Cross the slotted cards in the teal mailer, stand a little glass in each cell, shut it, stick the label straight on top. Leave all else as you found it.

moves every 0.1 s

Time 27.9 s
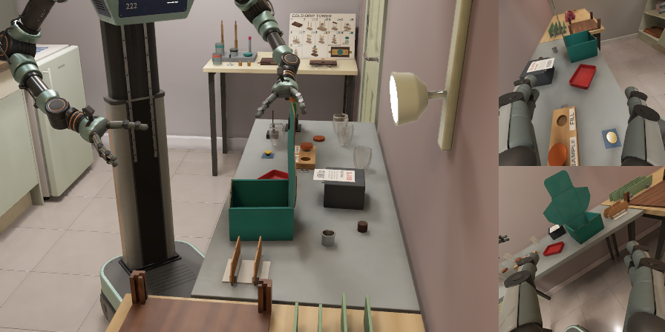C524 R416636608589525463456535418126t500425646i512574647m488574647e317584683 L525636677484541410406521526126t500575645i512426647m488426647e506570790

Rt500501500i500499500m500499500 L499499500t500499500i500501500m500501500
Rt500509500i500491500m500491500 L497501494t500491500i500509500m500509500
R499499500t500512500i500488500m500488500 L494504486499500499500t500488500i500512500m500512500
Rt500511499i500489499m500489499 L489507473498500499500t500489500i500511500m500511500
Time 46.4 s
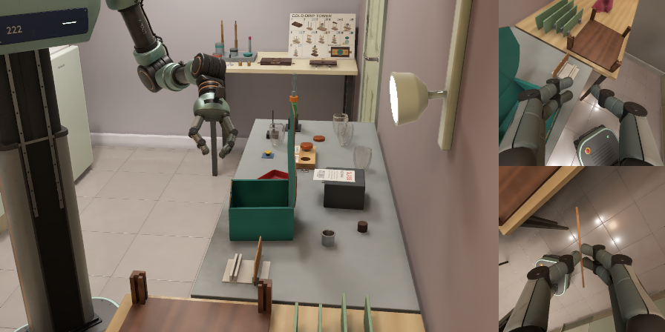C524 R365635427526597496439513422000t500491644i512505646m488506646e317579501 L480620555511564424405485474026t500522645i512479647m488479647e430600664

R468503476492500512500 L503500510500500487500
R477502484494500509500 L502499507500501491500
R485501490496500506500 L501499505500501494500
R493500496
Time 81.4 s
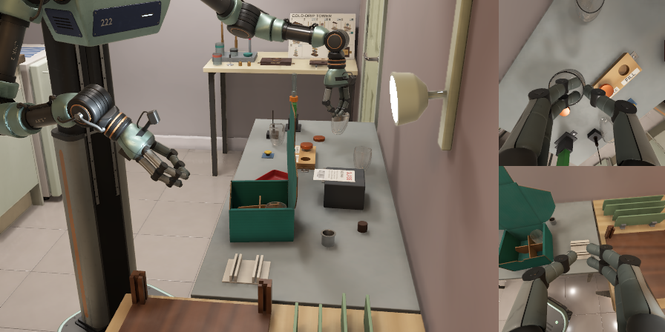C524 R464620517578562488484500401013t500484645i512515646m488515647e348599559 L570641686501599489415495447002t500510645i512491647m488491646e495572718

L476488443502498500500
L476488444502497498500
L476488442502495496500
L475489441501492495500
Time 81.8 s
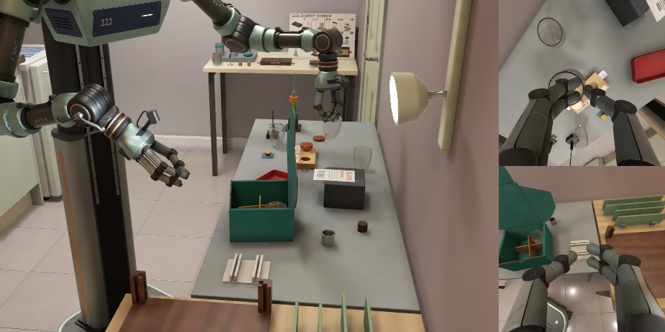C524 R464620517578562487484500401013t500484645i512515646m488515647e348599559 L560637661504600493418500443002t500510645i512491647m488491646e491582709

L476489442500491494500
R499499500 L478490449499491493500
L481491457498491494500
L486493470498493496500
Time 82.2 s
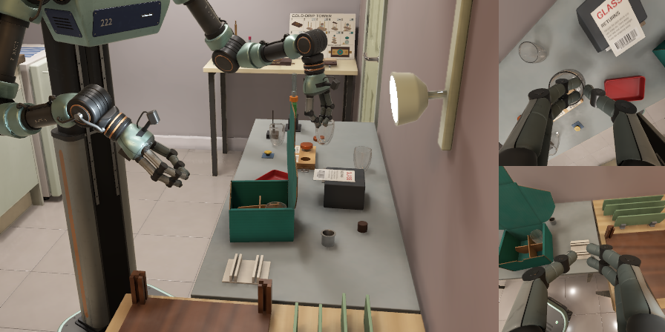C524 R464620517578562488484500401013t500484645i512515646m488515647e348599559 L552633638515599493427506432002t500510645i512491647m488491646e484594692

L491496481499495497500
L496498492
L499499498499499500500
hold
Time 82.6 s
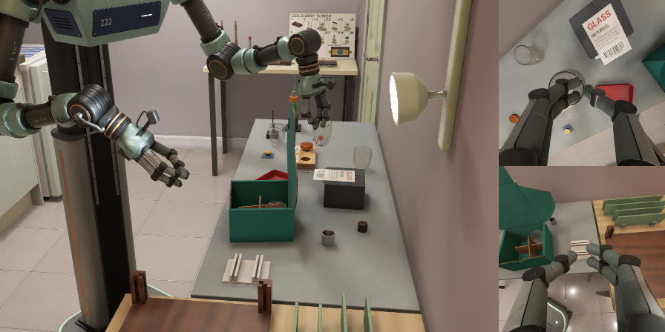C524 R464620517578562488484500401013t500484645i512515646m488515647e348599559 L550632633518598493431507428002t500510645i512491647m488491646e481597686

L499499501500500500500
L499499501
hold
hold
hold
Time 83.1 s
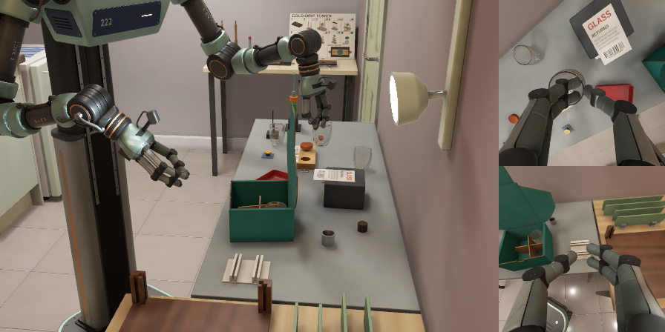C524 R464620517578562488484500401013t500484645i512515646m488515647e348599559 L550632633517598493431507428002t500510645i512491647m488491646e481597686

hold
L499500502
hold
L499499501
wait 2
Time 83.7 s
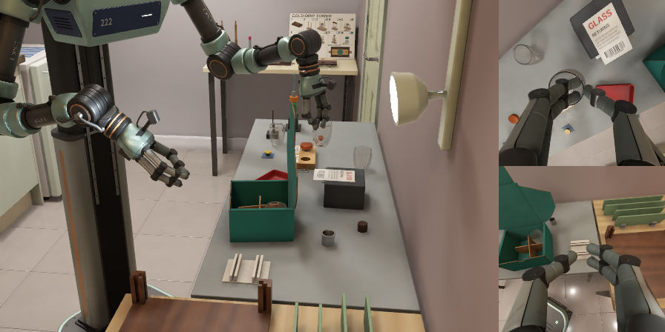C524 R464620517578562488484500401013t500484645i512515646m488515647e348599559 L550632633517598493431507428002t500510645i512491647m488491646e481597687

B498497500
B493490500
B486479500
B479468500
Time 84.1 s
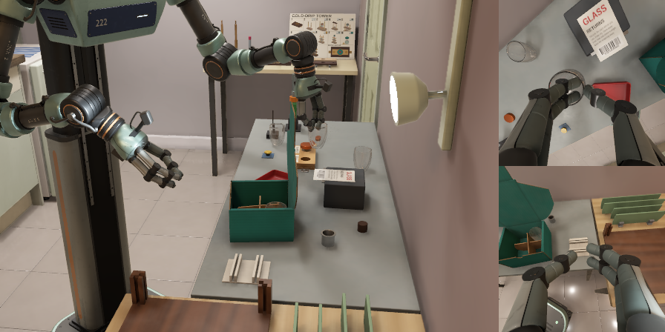C524 R458620515577562487484500401013t500484645i512515646m488515647e343598557 L544633632517598493430507428002t500510645i512491647m488491646e476597685

B473459500
B469452499
B466449499
B466448500
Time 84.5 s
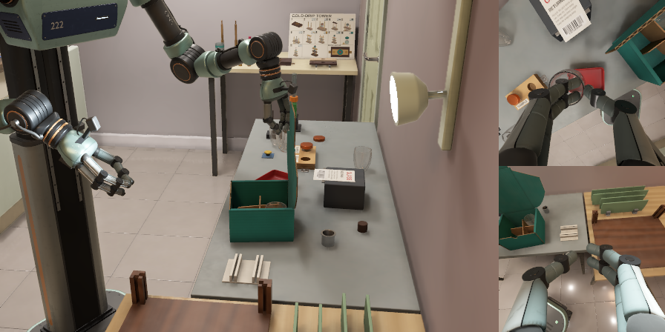C524 R432620506578562487484500401013t500484645i512515646m488515647e320598549 L519632622518598493430507429002t500510645i512491647m488491646e454597677

B467450500
B471455500
B475463500
B481472500
